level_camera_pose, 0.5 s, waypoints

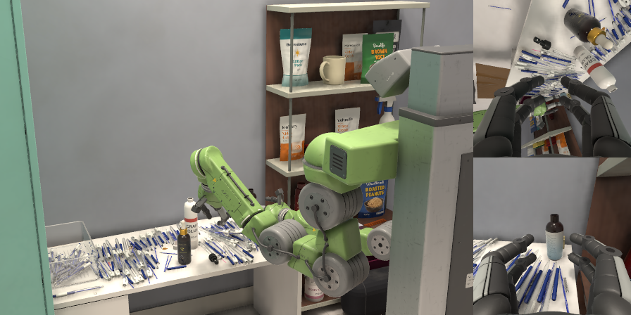R 76 796 2012, -53 8 85, 85 0 53, 56, tips 18 -36 146, 18 36 146, -18 36 146, -18 -36 146. L -62 702 1705, 9 84 54, -78 -28 56, 25, tips 18 20 147, 18 -20 146, -18 -20 147, -18 21 147. Camera 867, 0 29 96, 100 1 0
R519699753447508585585500553056t500500500i500500500m500500500r500500500 L484676676509584554422472556025t500500500i500500500m500500500r500500500

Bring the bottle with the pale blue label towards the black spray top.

R519700756448509585585500552057i500501500m500501500r500499500 L485676676509582556420472553025t500501500i500499500
